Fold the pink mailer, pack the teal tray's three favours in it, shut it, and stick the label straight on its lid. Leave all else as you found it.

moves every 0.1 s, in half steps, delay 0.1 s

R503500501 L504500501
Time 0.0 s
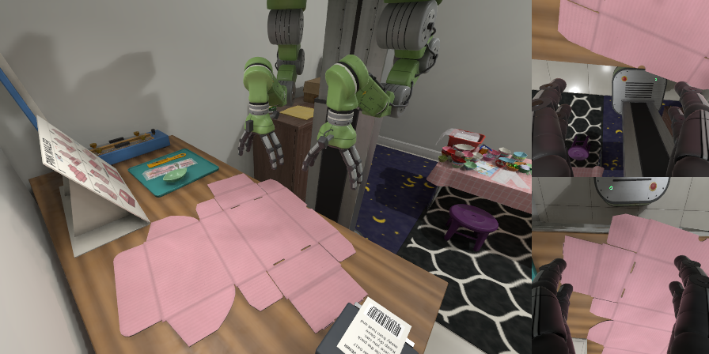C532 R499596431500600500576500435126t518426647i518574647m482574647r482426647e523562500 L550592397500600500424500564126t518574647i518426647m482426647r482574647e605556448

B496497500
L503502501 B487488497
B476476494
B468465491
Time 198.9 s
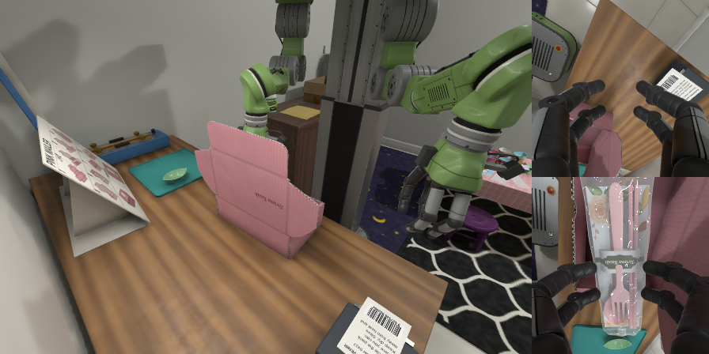C532 R498597401493599492451490413050t518467634i518533634m482533634r482467634e525537484 L574578335488599502477499403037t518526646i518473646m482473647r482526646e597536411

R555512462496520498500
R558524459497522497500
R541548470500516497500
R517572486503508497500
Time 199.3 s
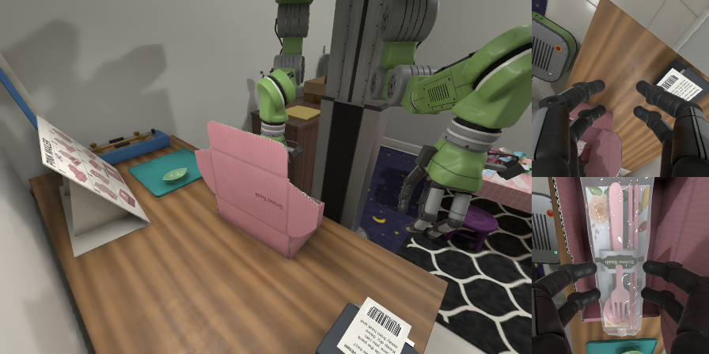C532 R507600392493599493440490421050t518467634i518533634m482533634r482467634e527537478 L574578335488599502477499403037t518526646i518473646m482473647r482526646e597536411

R503586497503502494500
R497588503503500494500
R494578505
R496564507501498499500
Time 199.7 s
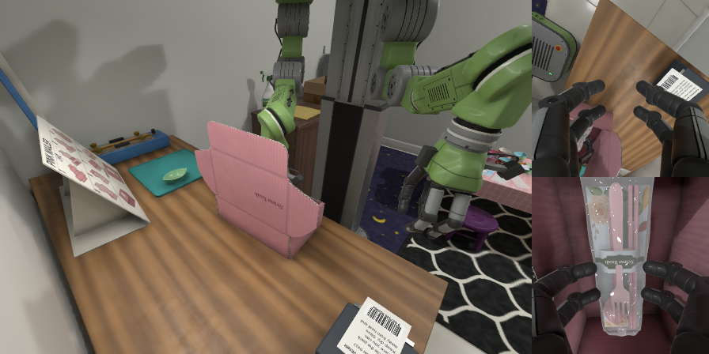C532 R508618390496600497438495422050t518467634i518533634m482533634r482467634e526541472 L573578335489599502477499403037t518526646i518473646m482473647r482526646e597536411

R500550508
R501538507
R500522508
Re488528481
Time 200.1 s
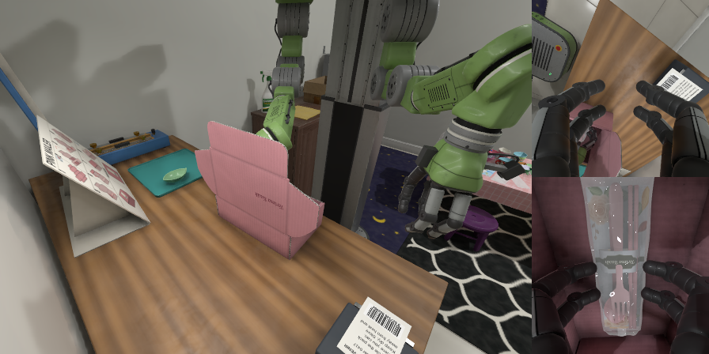C532 R508627390497600497439496421050t518467634i518533634m482533634r482467634e525544469 L574578335488599502477499403037t518526646i518473646m482473647r482526646e597536411

hold
hold
hold
R498502510499502499500t500507498i500489497m500489497r500511497
R498496510t500503499i500496499m500496499r500504499
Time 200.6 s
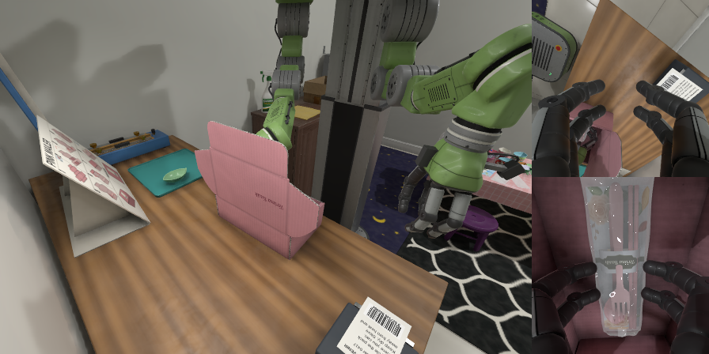C532 R507627390497600497439496421050t518467634i518533634m482533634r482467634e525547470 L574578335488599502477499403037t518526646i518473646m482473647r482526646e597536411

R498466510t500499501i500500501m500500501r500500501
R500432508i500502502m500501502r500499502
R502416511499500501500t500497504i500503504m500502504r500498504
R508414517497500503500t500494507i500507508m500507508r500493508
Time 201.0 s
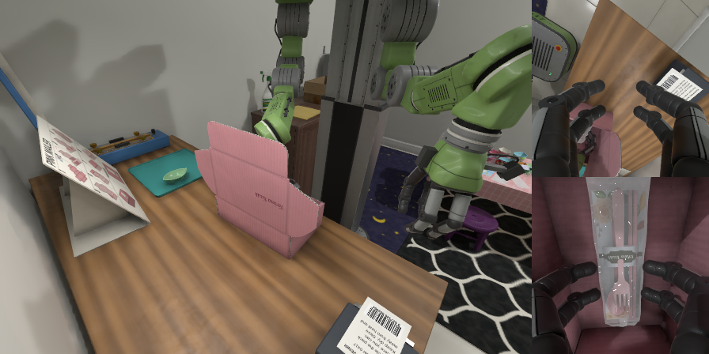C532 R507618390497600496438495422052t518466635i518534635m482534635r482467635e526543472 L573578334488599502477499403037t518526646i518473646m482473647r482526646e597535411

R516412523493500504500t500494507
R520416530493500507500m500504504r500496504
R515448524494500505500i500501501r500498501
R507482513m500501500
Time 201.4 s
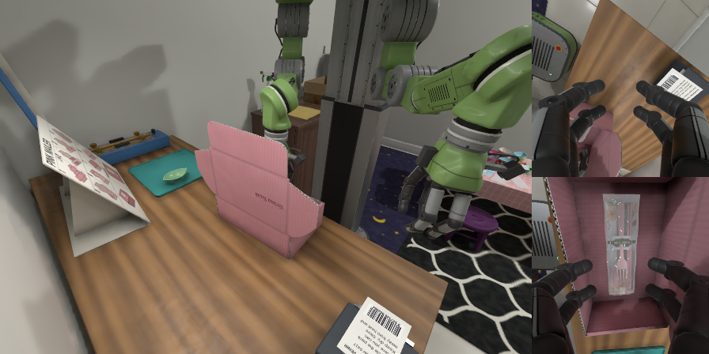C532 R509602393494599491438489422065t518460643i518540642m482540642r482460642e528539479 L574578335488599502477499403037t518526646i518473646m482473647r482526646e597535411

hold
hold
hold
Re487520466
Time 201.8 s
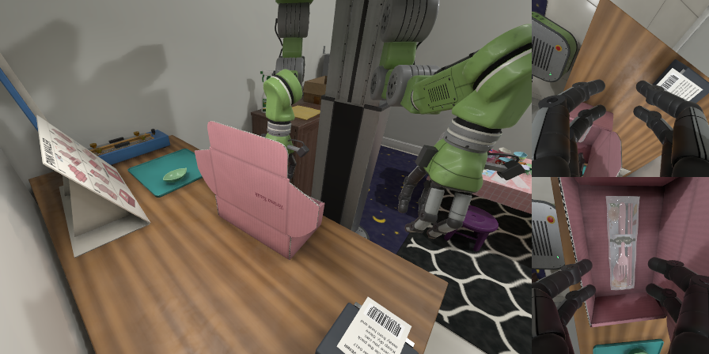C532 R510599394493599490438488422065t518459643i518541643m482541643r482459643e529539480 L573578334488599502477499403037t518526646i518473646m482473647r482526646e597536410

Re487520466
Re487518466
R501500507t500498501i500502501m500502501r500498501 L501500507
Rt500490504i500510504m500509504r500490504
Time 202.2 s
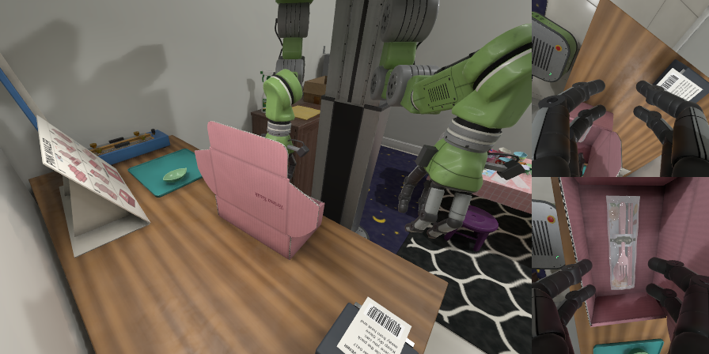C532 R510599394493599490438488422065t518459643i518541643m482541643r482459643e529540480 L574578335488599502477499403037t518526646i518473646m482473647r482526646e597536411

Rt500478505i500521505m500521505r500479505
Rt500472502i500526503m500526503r500474503
R501502507t500481500i500523500m500523500r500477500 L501500507
Rr500487499
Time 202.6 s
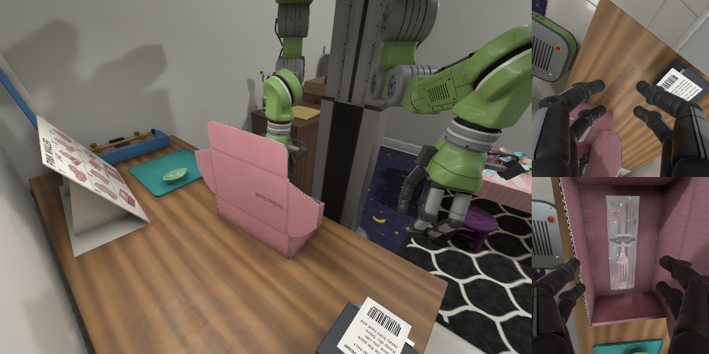C532 R510599394493599490438488422107t518438648i518561648m482561648r482439648e529540480 L573578335488599502477499403037t518526646i518473646m482473647r482526646e597535411

Rt500495499
hold
hold
hold
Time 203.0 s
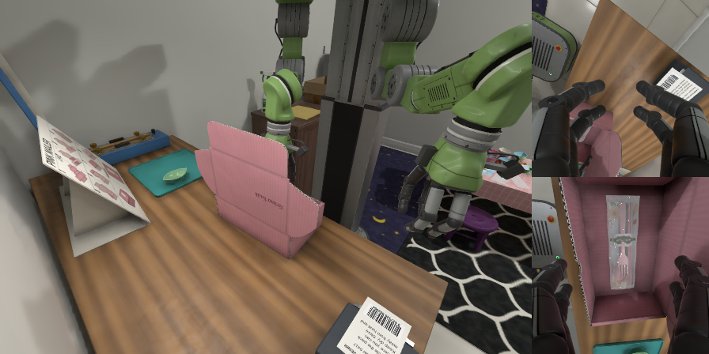C532 R510599394493599490438488422126t518426646i518574646m482574646r482426646e529540480 L573578335488599502477499403037t518526646i518473646m482473647r482526646e597535411

R465500533503484500500t500503501i500498501m500498501r500502501
R429498562504468502500t500507502i500492503m500492503r500507503
R411498575504462502500t500503500i500498500m500497500r500502500
R411498575504462502500t500506499i500494499m500494499r500506499
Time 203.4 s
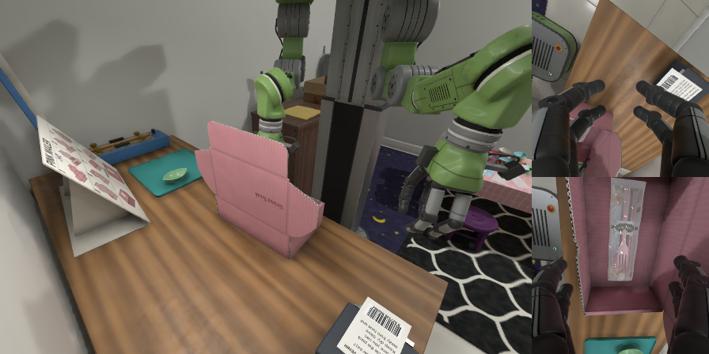C532 R503598399493599491447489416126t518429647i518572647m482572647r482428647e526541485 L574578334488599502477499403037t518526646i518473646m482473647r482526646e597535411

R412498572504462502500t500506499i500496499m500496499r500505499
R413498571504462502500t500504501i500495501m500495501r500505501
R413500571506462503500t500498500i500500499m500499500r500500499
R413500571506462503500t500503499i500495499m500495499r500504499
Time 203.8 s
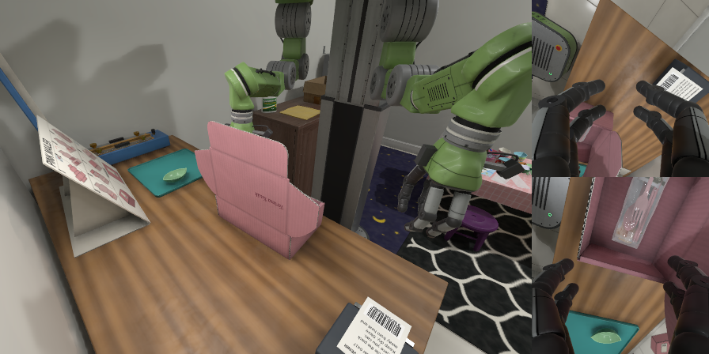C532 R484597415495600492473491404114t518436647i518566647m482565647r482435647e521543493 L573578335488599502477499403037t518526646i518473646m482473647r482526646e597535411

R414498570504462502500t500509499i500491499m500491499r500509499
R416498568504462502500t500511500i500489500m500490500r500511500
R419502560504462502500t500509500i500495500m500496500r500504500
R424504550504462502500i500495500m500495500r500505500
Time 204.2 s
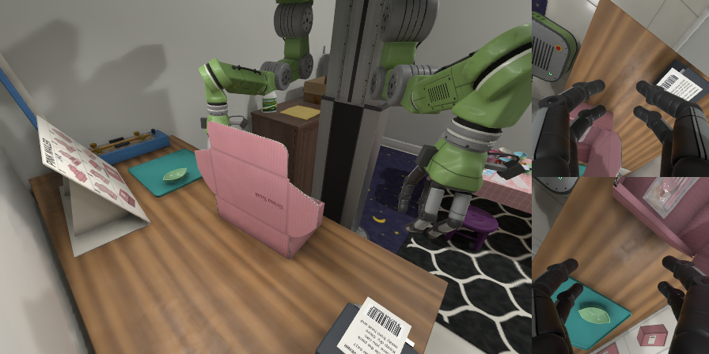C532 R465597429497600494502494400099t518443646i518557647m482557647r482443647e516544498 L573578335488599502477499403037t518526646i518473646m482473647r482526646e597535410

R430504539504464502500t500496500i500496500m500496500r500504500
R434506532504462502500t500501501i500487500m500487500r500513500
R436508525504462502500t501500500i500499500m500499500r500501500
R437508524503462500500t500504500i500497500m500497500r500504500
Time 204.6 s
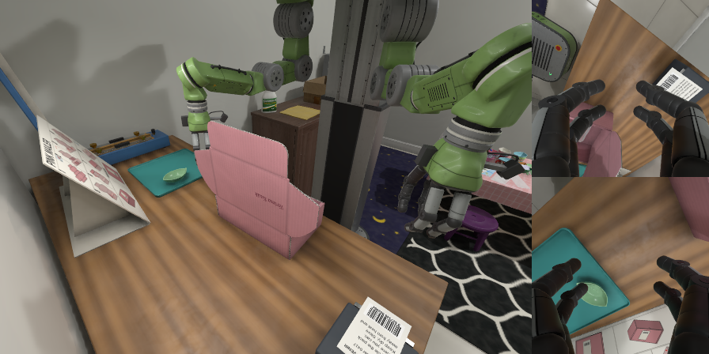C532 R449597437498600496529496404090t518444647i518550647m482550647r482449647e508545497 L573578335488599502477499403037t518526646i518473646m482473647r482526646e597535411

R437506524503462500500i500505500m500505500r500495500
R437508524501462501500t500501500
R438508522501462501500
R440508524504462502500
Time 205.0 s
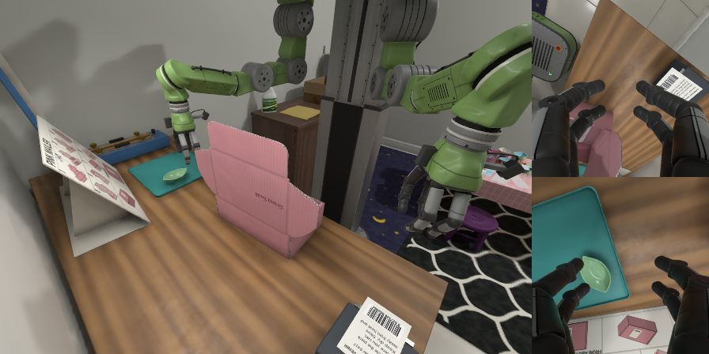C532 R433599442500600498558498419087t518448647i518551647m482551647r482449647e496544494 L573578335488599502477499403037t518526646i518473646m482473647r482526646e597535411

R439506522504462502500
R444504520501466501500
R467504515501478501500
hold
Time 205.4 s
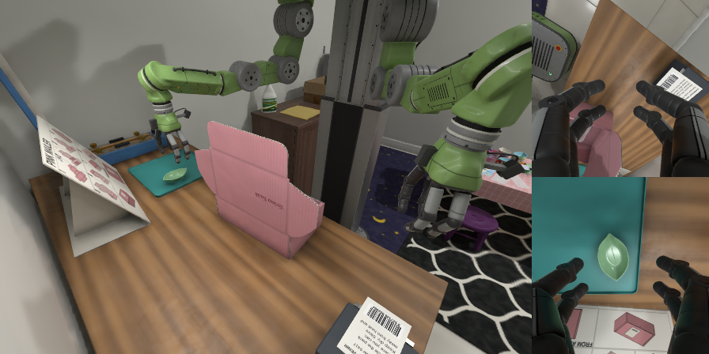C532 R421600446501600500576499435088t519448647i518552647m482552647r482448647e488542492 L573578335488599502477499403037t518526646i518473646m482473647r482526646e597535411

R507500504
R508500503499502501500
R507506504
R506540503
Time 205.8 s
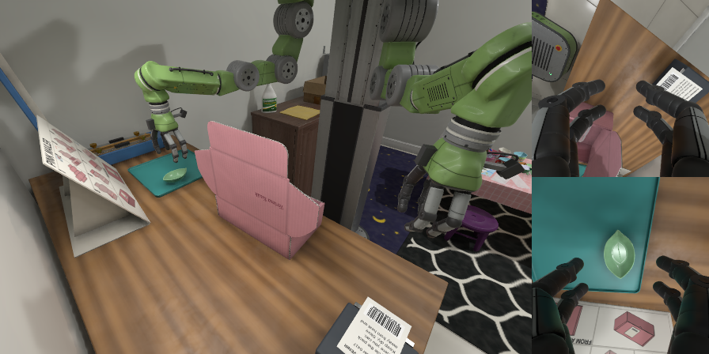C532 R419600446500600501578500438088t519448647i518552647m482552647r482448647e487542492 L573578335488599502477499403037t518526646i518473646m482473647r482526646e597535411

R506574503499500501500
R506584503499500501500
R506574503
R507560504
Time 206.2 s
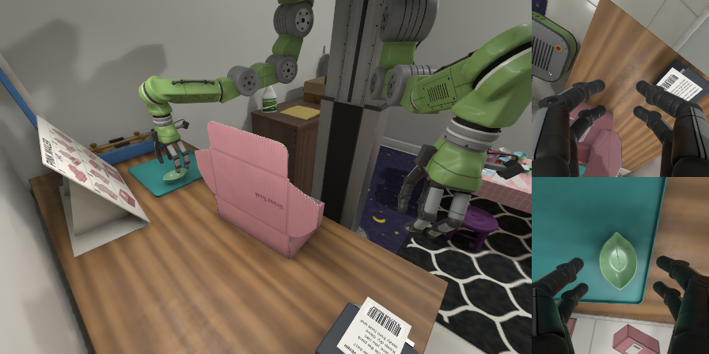C532 R419612446500600500578500437088t519448647i518552647m482552647r482448647e487547492 L573578335488599502477499403037t518526646i518473646m482473647r482526646e597535411

R508548506
R507528504
hold
hold
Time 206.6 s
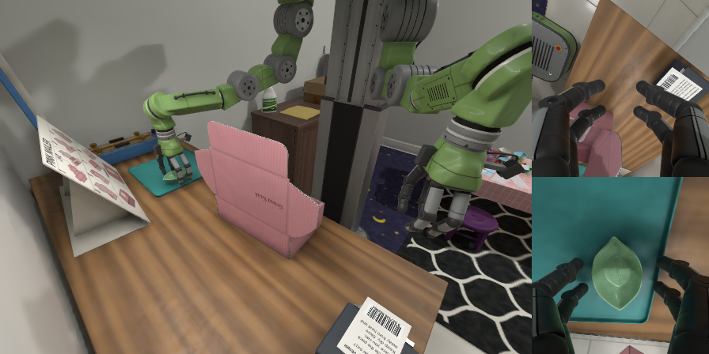C532 R419623446500600500578500437088t519448647i518552647m482552647r482448647e487551491 L573578335488599502477499403037t518526646i518473646m482473647r482526646e597535411

Rt500504500i500498500m500498500r500502500
Rt500507500i500496500m500496500r500504500e477498478
Rt500506500i500496500
Rt500502500i500495500m500496500r500504500
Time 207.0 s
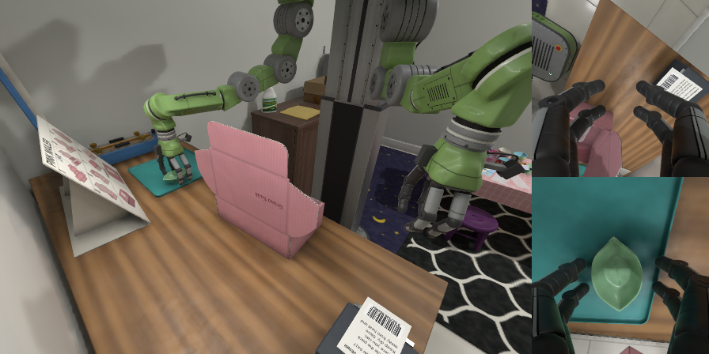C532 R419623446500600500578500437081t519453647i518550647m482550647r482450647e487552491 L573578335488599502477499403037t518526646i518473646m482473647r482526646e597535411

Ri500495500m500496500r500504500
Rt500501500i500495500m500496500r500504500
Ri500495500m500496500r500505500
Rt500503500i500495500m500496500r500505500
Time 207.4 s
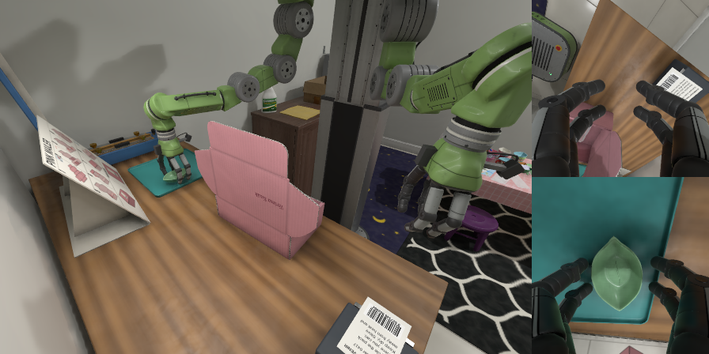C532 R419623446500600500578500437073t519454647i518543647m482545647r482455647e487552492 L573578335488599502477499403037t518526646i518473646m482473647r482526646e597535411

Rt500503500i500495500m500495500r500505500
Rt500503500i500495500m500495500r500505500
Rt500504500i500495500m500495500r500505500
Rt500505500i500495500m500495500r500505500
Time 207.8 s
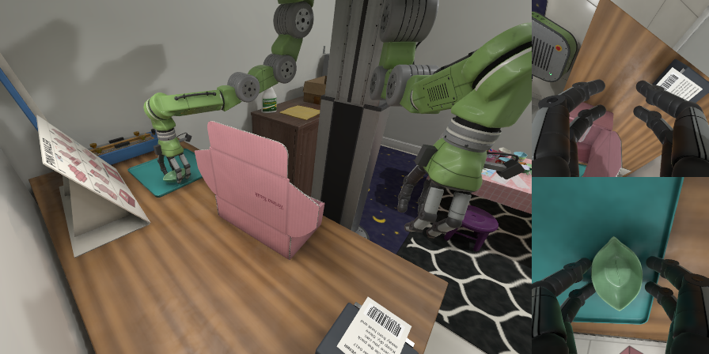C532 R419623446500600500578500437065t519458647i518538647m482540647r482460647e487552492 L573578335488599502477499403037t518526646i518473646m482473647r482526646e597535411

Rt500505500i500495500m500495500r500505500
Rt500505500i500495500m500495500r500505500
Rt500505500i500495500m500495500r500505500
Rt500505500i500495500m500495500r500505500
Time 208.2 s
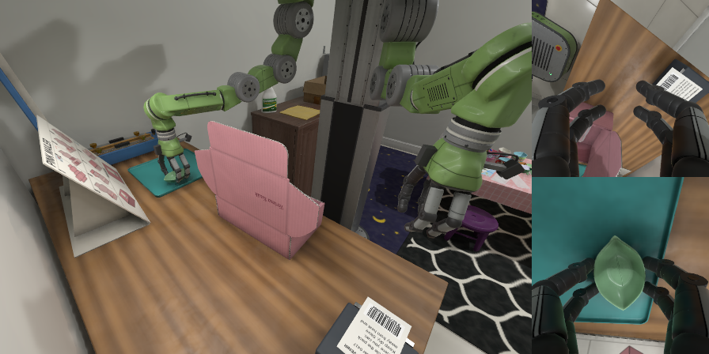C532 R419623446500600500578500437053t519464647i518533647m482534647r482466647e487552492 L573578335488599502477499403037t518526646i518473646m482473647r482526646e597535411

Rt500502499i500497499m500497499r500503499
Rt500505499i500492498m500492498r500508498
Rt500508498i500486497m500486497r500513497
Rt500510498i500486497m500486497r500514497
hold
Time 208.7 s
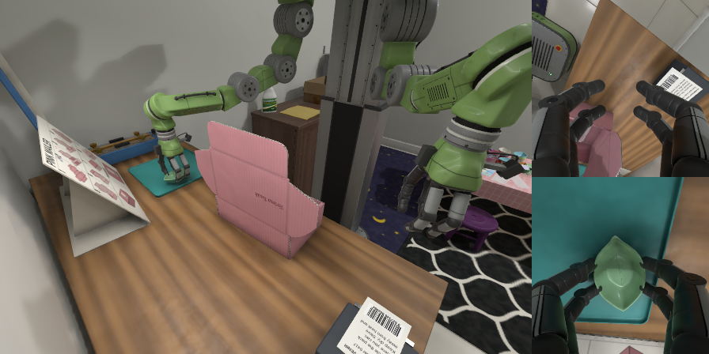C532 R419623446500600500578500437050t519465646i518531646m482533646r482467646e487552492 L573578335488599502477499403037t518526646i518473646m482473647r482526646e597535411

hold
R505492506
R505482506
R507474504e474482478
R507470504
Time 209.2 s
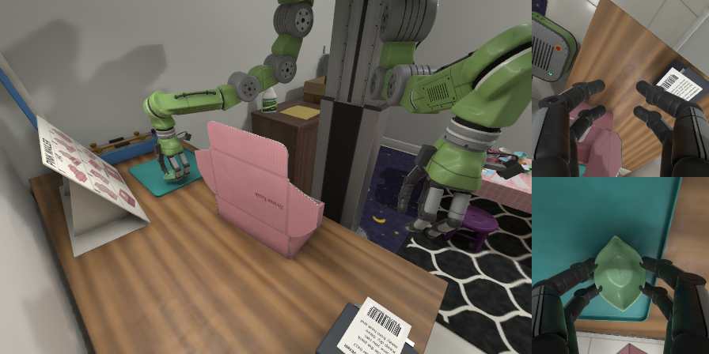C532 R419620446500600500578500437049t519466646i518531646m482532646r482468646e488552492 L573578335489599502477499403037t518526646i518473646m482473647r482526646e597536411

R507458504
R505446506
R505462506
hold
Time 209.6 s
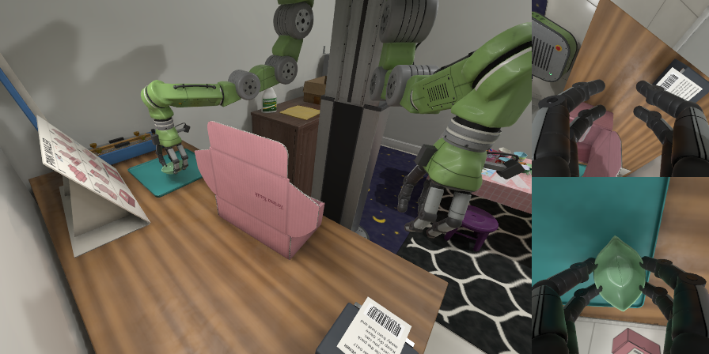C532 R419611446499600500578500437049t519466646i518531646m482532646r482468646e488549492 L573578335488599502477499403037t518526646i518473646m482473647r482526646e597536411

hold
hold
hold
R517470498499504501500
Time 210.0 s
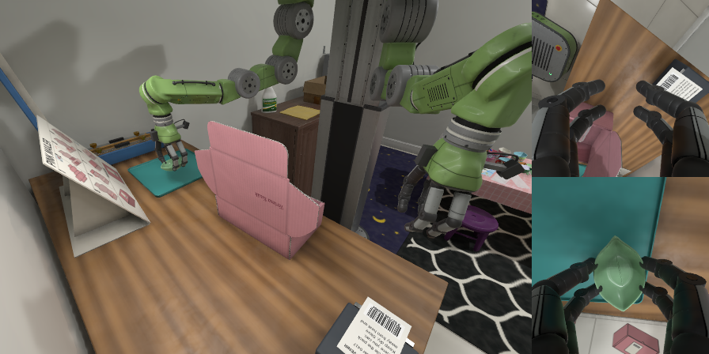C532 R419610446500600500578500437049t519466646i518531646m482532646r482468646e488549492 L573578335489599502477499403037t518526646i518473646m482473647r482526646e597536411

R533444491499510501500
R551452487497520500500
R564476489499530499500
R567490489496536498500
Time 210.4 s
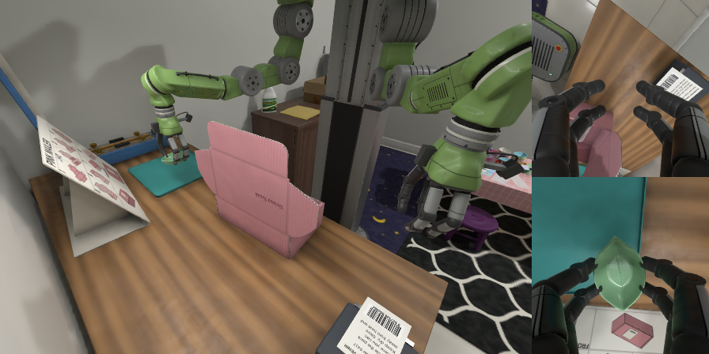C532 R426601443499600499571500430049t519466646i518531646m482532646r482468646e494547493 L573578335489599502477499403037t518526646i518473646m482473647r482526646e597536411

R568494488496538498500
R568494488496540498500
R568494488497540500500
R568494488497538500500
